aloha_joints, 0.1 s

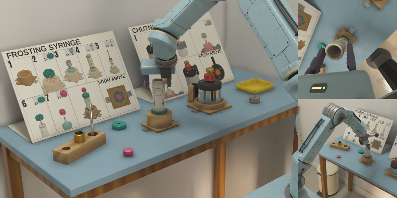R joints 10 41 12 91 -56 42 -115, 681 -77 150, 32 -30 -90, -69 -73 0, 57. Torso joints 561. Base. Camera -460 888 644, 74 -58 -34, -62 -78 -3
[0.174, 0.710, 0.215, 1.594, -0.977, 0.741, -2.016, 0.79, 0.561, 0.000, 0.000, 0.000]

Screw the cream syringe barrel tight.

[0.303, 0.778, 0.374, 1.427, -0.812, 1.018, -2.378, 0.79, 0.561, 0.000, 0.000, 0.000]
